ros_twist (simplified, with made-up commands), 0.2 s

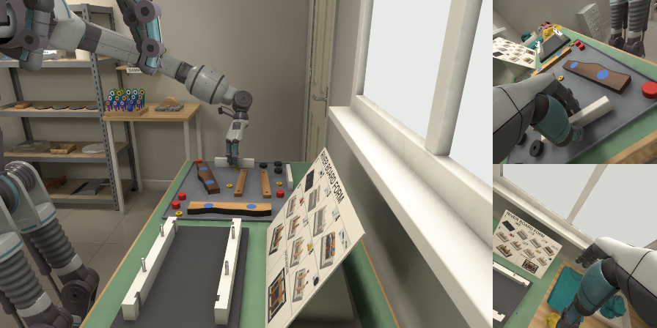R 498 -461 532, 0 0 -100, 100 0 0, 119, tips 21 -14 152, 30 130 154, 6 130 155. L 573 519 40, 1 0 -100, 9 100 0, 22, tips 21 -36 153, 34 -77 154, 9 -79 154. Base. Camera 699 -873 561, -5 93 -36, 100 5 -1

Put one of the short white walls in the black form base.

right_twist: {linear: {x: 0.000, y: 0.000, z: 0.000}, angular: {x: 0.00, y: 0.00, z: 0.00}}
right_gripper: {position: 0.119}
right_thumb: {thumb_x: 0.000, thumb_y: 0.000, thumb_z: 0.000}
right_index: {index_x: 0.000, index_y: 0.000, index_z: 0.000}
right_middle: {middle_x: 0.000, middle_y: 0.000, middle_z: 0.000}
left_twist: {linear: {x: 0.000, y: 0.000, z: 0.000}, angular: {x: 0.00, y: 0.00, z: 0.00}}
left_gripper: {position: 0.014}
left_thumb: {thumb_x: 0.000, thumb_y: -0.012, thumb_z: 0.000}
left_index: {index_x: 0.000, index_y: 0.008, index_z: 0.001}
left_middle: {middle_x: 0.000, middle_y: 0.016, middle_z: 0.000}
cmd_vel: {linear: {x: 0.000, y: 0.000}, angular: {z: 0.00}}
